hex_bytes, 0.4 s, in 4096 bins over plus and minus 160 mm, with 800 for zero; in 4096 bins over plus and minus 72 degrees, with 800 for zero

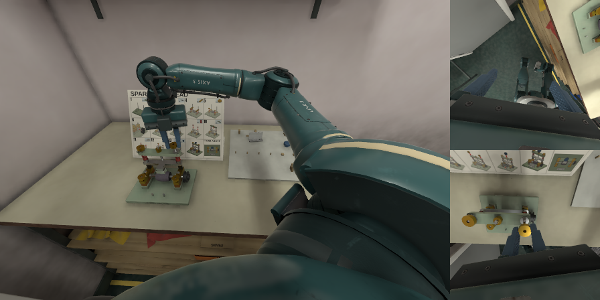R -167 296 384, -1 100 1, 98 1 21, 23. L -316 157 1, 0 100 0, 74 0 67, 110. Base. Head -42 40. Camera 1322, 0 64 77, 100 0 0

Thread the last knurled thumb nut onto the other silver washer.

84C80787C805808800FFF800800800800800800000800800800800800
